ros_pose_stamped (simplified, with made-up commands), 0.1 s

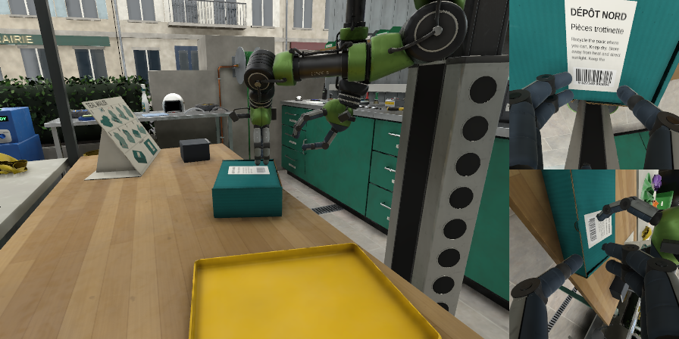R 294 43 160, 82 1 -57, 57 1 82, 26, tips 0 -22 145, 12 21 146, -12 21 147. L 409 44 116, 0 0 -100, 1 -100 0, 52, tips 0 36 146, 12 -34 147, -12 -32 147. Base. Camera 431 825 316, 0 -96 -29, -100 1 -2
right_pose: {position: {x: 0.2941, y: 0.0431, z: 0.1597}, orientation: {x: 0.623, y: 0.630, z: 0.329, w: 0.327}}
right_gripper: {position: 0.0260}
right_thumb: {thumb_x: 0.0000, thumb_y: -0.0222, thumb_z: 0.1449}
right_index: {index_x: 0.0115, index_y: 0.0209, index_z: 0.1464}
right_middle: {middle_x: -0.0115, middle_y: 0.0209, middle_z: 0.1466}
left_pose: {position: {x: 0.4088, y: 0.0437, z: 0.1156}, orientation: {x: -1.000, y: -0.006, z: -0.002, w: 0.001}}
left_gripper: {position: 0.0518}
left_thumb: {thumb_x: 0.0000, thumb_y: 0.0361, thumb_z: 0.1456}
left_index: {index_x: 0.0115, index_y: -0.0338, index_z: 0.1468}
left_middle: {middle_x: -0.0115, middle_y: -0.0318, middle_z: 0.1467}
base: {forward: 0.0000, left: 0.0000, turn_left: 0.000}

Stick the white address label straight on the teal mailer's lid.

right_pose: {position: {x: 0.2938, y: 0.0430, z: 0.1597}, orientation: {x: 0.623, y: 0.630, z: 0.329, w: 0.327}}
right_gripper: {position: 0.0261}
right_thumb: {thumb_x: 0.0000, thumb_y: -0.0228, thumb_z: 0.1446}
right_index: {index_x: 0.0115, index_y: 0.0204, index_z: 0.1463}
right_middle: {middle_x: -0.0115, middle_y: 0.0207, middle_z: 0.1465}
left_pose: {position: {x: 0.4120, y: 0.0445, z: 0.1718}, orientation: {x: -1.000, y: -0.007, z: 0.000, w: 0.001}}
left_gripper: {position: 0.0510}
left_thumb: {thumb_x: 0.0000, thumb_y: 0.0352, thumb_z: 0.1453}
left_index: {index_x: 0.0115, index_y: -0.0338, index_z: 0.1470}
left_middle: {middle_x: -0.0115, middle_y: -0.0332, middle_z: 0.1467}
base: {forward: 0.0001, left: 0.0000, turn_left: 0.000}
